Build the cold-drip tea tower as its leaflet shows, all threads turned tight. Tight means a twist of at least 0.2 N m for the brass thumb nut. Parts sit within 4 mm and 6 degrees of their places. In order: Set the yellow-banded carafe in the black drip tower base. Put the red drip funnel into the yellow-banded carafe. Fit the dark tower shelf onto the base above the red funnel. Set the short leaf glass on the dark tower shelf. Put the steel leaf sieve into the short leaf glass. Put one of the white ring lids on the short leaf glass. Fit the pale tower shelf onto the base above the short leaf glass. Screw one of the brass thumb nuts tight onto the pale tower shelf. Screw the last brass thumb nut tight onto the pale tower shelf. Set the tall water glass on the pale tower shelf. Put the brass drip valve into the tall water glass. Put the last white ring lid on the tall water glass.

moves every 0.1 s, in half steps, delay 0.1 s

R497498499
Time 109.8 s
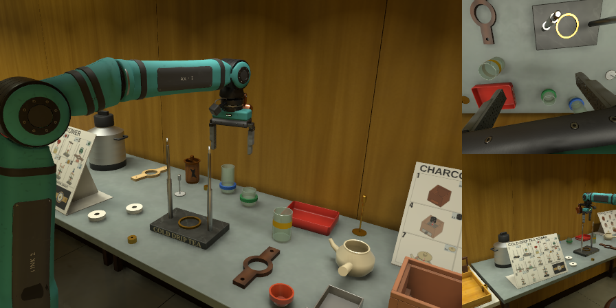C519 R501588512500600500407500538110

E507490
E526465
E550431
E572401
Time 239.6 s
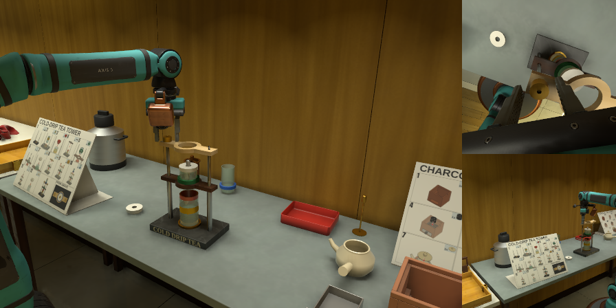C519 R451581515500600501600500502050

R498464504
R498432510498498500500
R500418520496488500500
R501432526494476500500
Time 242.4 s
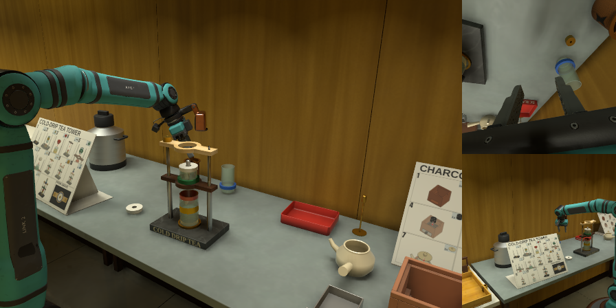C519 R465609564543590501496501600050

R509546535505454490500
R507546533505452491500
R509548535504452493500
R508552536504452493500
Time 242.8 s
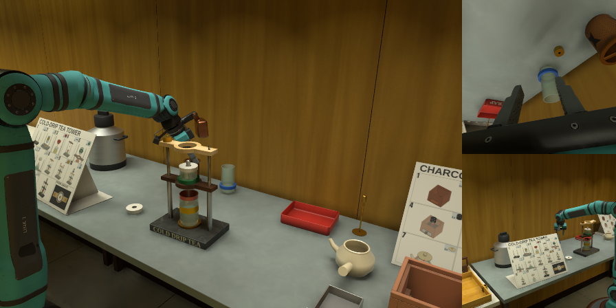C519 R467618571545588514468501595050

R511556538505454493500
R513562539505454494500
R517572544506456494500
R520580544506458494500
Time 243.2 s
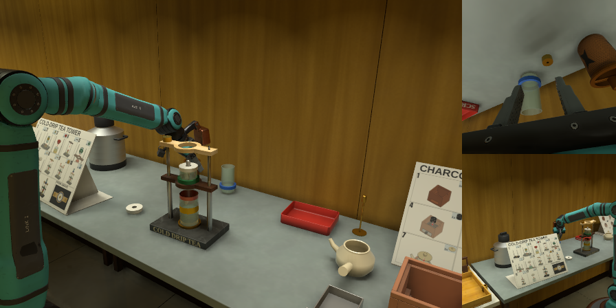C519 R469629578543586528443501582050

R520574540505470496500
R518560528504482498500
R512536517
R506516506503496500500
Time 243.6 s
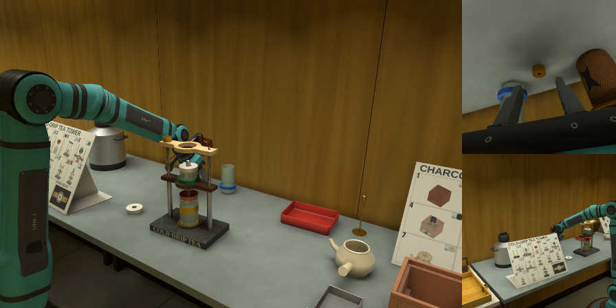C519 R473641584539584537430501571050

hold
hold
hold
R508514509
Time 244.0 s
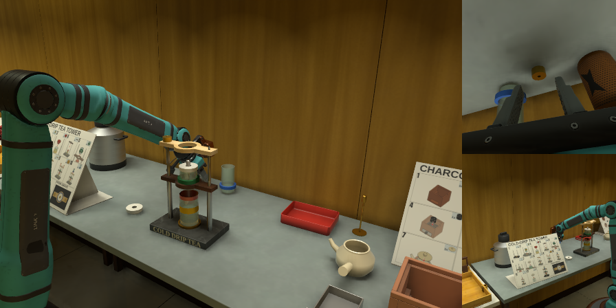C519 R473642585538584538429500570050

R518532518
R524546524
R524546524
R517534517
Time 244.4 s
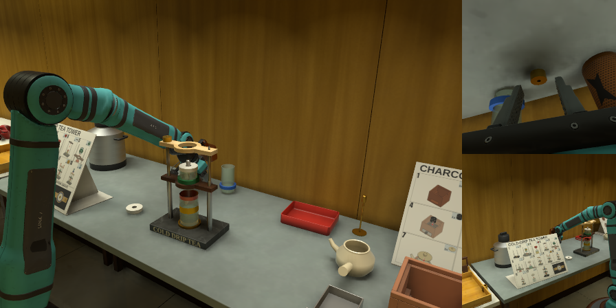C519 R476648588538584538429500570050

R511524511
hold
hold
hold
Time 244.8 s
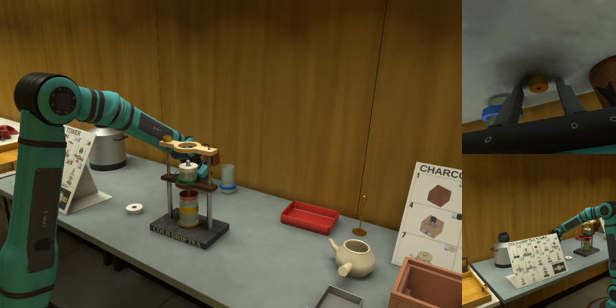C519 R478653590538584538429500570050

R500498500500500500460
R500498500500500500460
R499498499500500500460
R499498499500500500473
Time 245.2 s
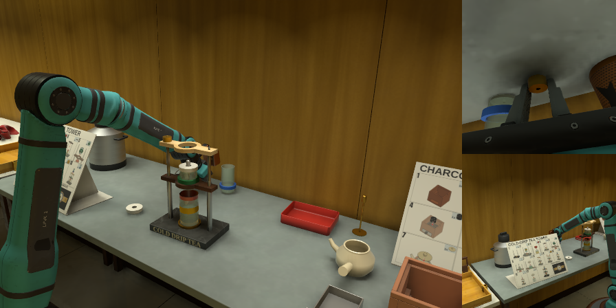C519 R479653590538584538429500570027

hold
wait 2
R493464496
R489428486
R487394467501502499500
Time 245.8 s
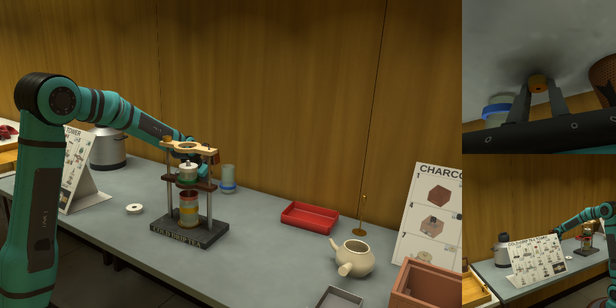C519 R478650590538584538429500570026

R492384449501506499500
R497384435500510500500
R502386424500512500500
R506390415499512499500
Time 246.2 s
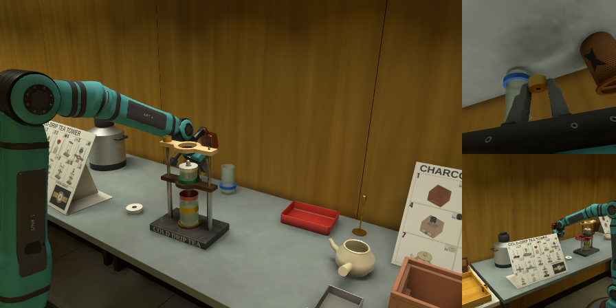C519 R477631581540584537432500573026

R509392410499512499500
R509394409499512499500
R510394408500512500500
R510394410500510500500
